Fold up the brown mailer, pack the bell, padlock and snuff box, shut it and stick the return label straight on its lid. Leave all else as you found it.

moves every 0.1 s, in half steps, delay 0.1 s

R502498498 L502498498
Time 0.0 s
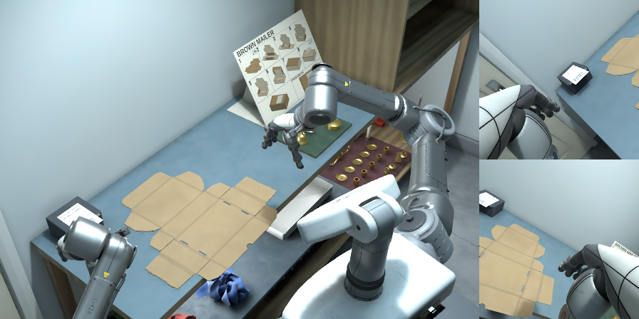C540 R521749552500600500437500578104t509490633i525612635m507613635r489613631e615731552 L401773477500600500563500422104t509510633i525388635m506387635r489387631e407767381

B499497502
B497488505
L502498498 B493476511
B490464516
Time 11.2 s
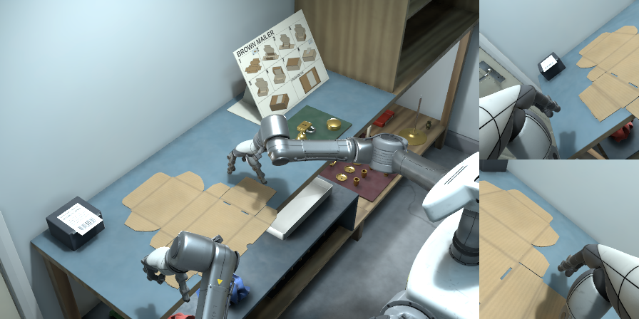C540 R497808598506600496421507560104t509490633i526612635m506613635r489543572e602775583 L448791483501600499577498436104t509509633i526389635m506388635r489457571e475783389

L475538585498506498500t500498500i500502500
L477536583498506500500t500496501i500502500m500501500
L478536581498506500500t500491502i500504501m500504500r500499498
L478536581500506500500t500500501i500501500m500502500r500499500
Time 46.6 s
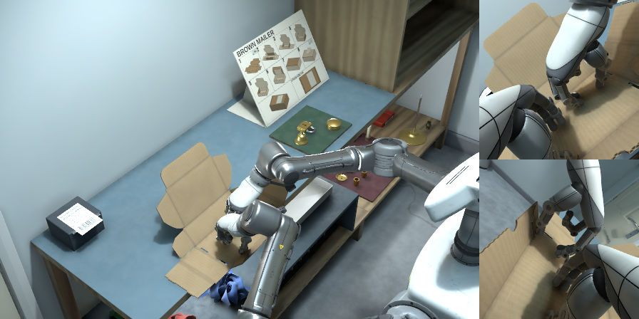C540 R492818557485598513425497434036t514524634i526577635m507577635r489543572e602778582 L487812532498600502572504430041t514477634i526419636m507420635r489456571e495808439

L486424487498508498500t500503500i500499500m500499500
L462444461501510496500t499504500i500497500m500497500e468470476
L434466434503512492500t500501500i500499500m500499500
L417482418508512489500t499503500i500496500m500495500
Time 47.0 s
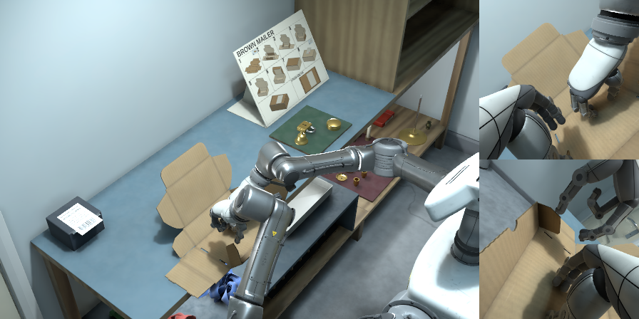C540 R492818557485598512425497434036t514525634i526577635m507577635r489543572e602778582 L481798527500600502567502426049t513482634i526417636m507417635r489456571e489802434

Rt500498500 L415492420510516490500t500500499i500499500m500499500
L413506428514522490500t500503500i500496500m500496500
L413520440516528491500t500501500i500499500m500499500
Ri503515502 L411528464516528493500t499504500i500496500m500496500
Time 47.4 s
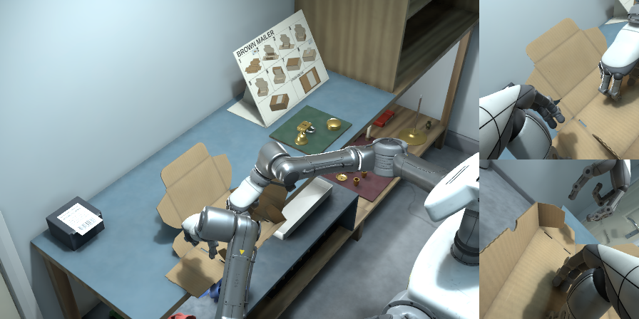C540 R492818557485598512425497434038t514523634i526577635m507577635r489543572e602778582 L464798511508599510556504417054t513484634i526414636m507414635r489456571e485804415

L415528487513522494500t499507500i500494500m500494500
Rt500501500 L445518501507512497500t498510500i500490500m500491500
Ri503515503 Lt499507500m500493500
L498500502
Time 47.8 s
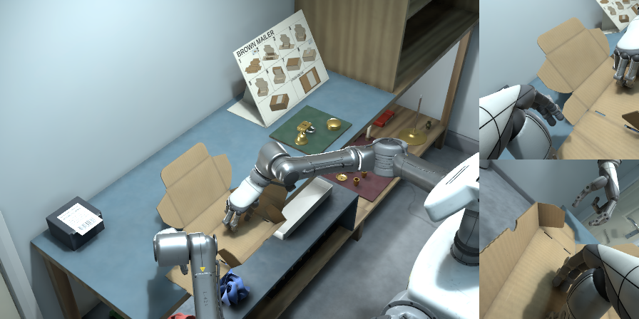C540 R492818557485598512425497434038t514523634i526577635m507577635r489543572e602778582 L450802509514598515544508411071t512492634i526406636m507406635r489456571e484803411

L500500500502500500500i500499500
Ri503516502
L500502500500500500500
Ri503517501 L495504505
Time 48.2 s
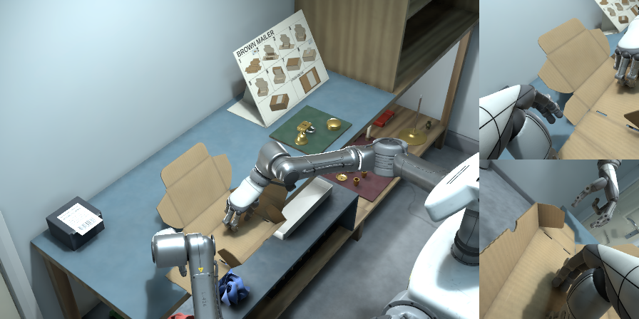C540 R492818557485598512425497434037t514524634i525576636m507577635r489543572e602778582 L450802508513598516544509411074t511494634i526403636m507404635r489456571e484803411

L466516531498506500500
L442532555498510502500
Ri503517501 L456562563493508503500
L491578553491502507500
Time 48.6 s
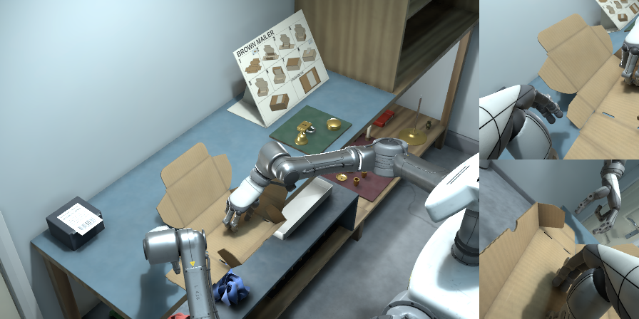C540 R492818557485598512425497434037t514524634i525577635m507577635r489543572e602778582 L443807516514598514540507409075t511494634i526403636m507404635r489456571e483799419

L526550523495502507500
Ri503518502 L548508494503504505500
L558484482506508503500
L561478488503512505500
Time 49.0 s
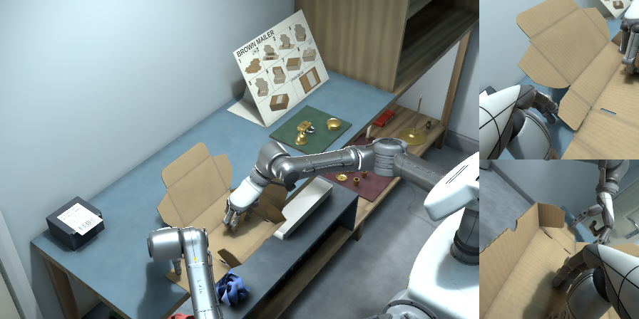C540 R492818557485598512425497434037t514524634i525577635m507577635r489543572e602778582 L449814519511599512538507408075t511494634i525402635m507404635r489456571e486804418

L560476506497518508500
L557478522490522508500i501501500
L554486538488520510500
L549496547488516510500
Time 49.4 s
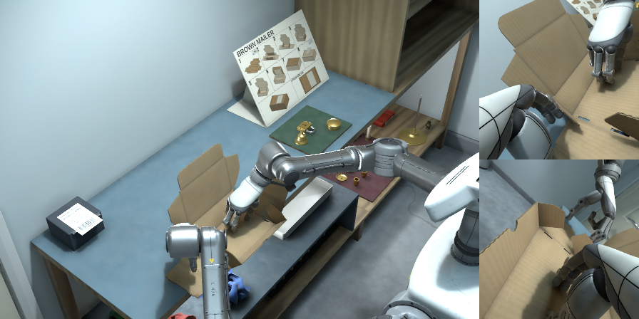C540 R492818557485598512425497434037t514524634i525577635m507577635r489543572e602778582 L461809521506600508525506403074t511494634i525404636m507404635r489456571e485803421

Ri504518501 L542508552488510508500
L535520553491504505500i501499500
L523530553495502503500i500499500m500499500
L512534549
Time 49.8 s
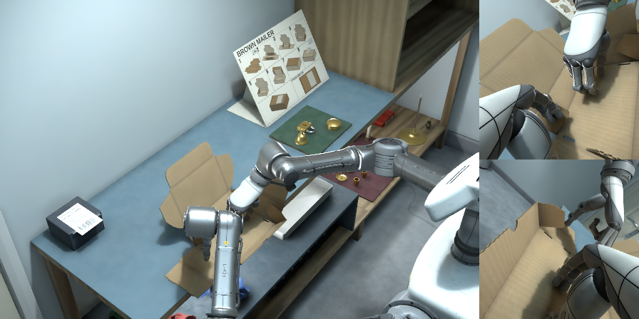C540 R492818557485598512425497434037t514524634i526578635m507577635r489543572e602778582 L469812531501600500520500402074t511494634i526404636m507404635r489456571e487801431

Ri503518502 L503522529
L499506508
L502474488m500497500
L506442479
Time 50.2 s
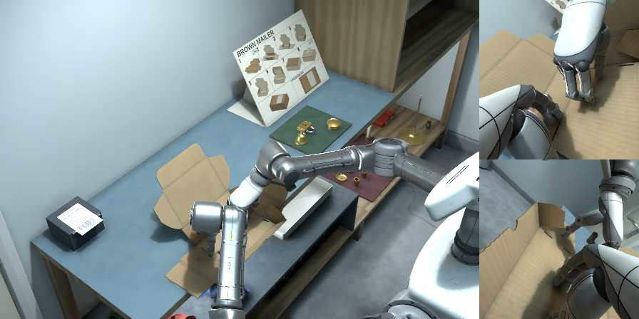C540 R492818557485598512425497434037t514524634i526578635m507577635r489543572e602778582 L470815536500600500519500402074t511494634i526404636m507404635r489456571e488801434

L506420477
Ri503517502 L501420480500498498500t500501500i500499500
L496446479506490491500
L488476478513482482500t500502500i500498500m500499500
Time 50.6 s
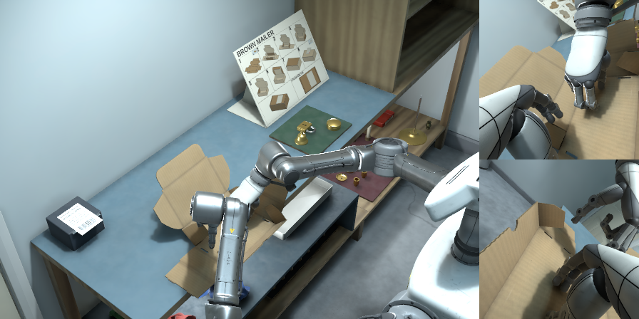C540 R492818557485598512425497434037t514524634i526578635m507577635r489543572e602778582 L471799532501600501520501402076t511495634i526403636m507402635r489456571e484796433

L484494475518476477500
L484498475518476477500t500502500i500498500m500498500
L484500475518476477500t500502500i500498500
L486500475518476477500t500503500i500498500m500498500
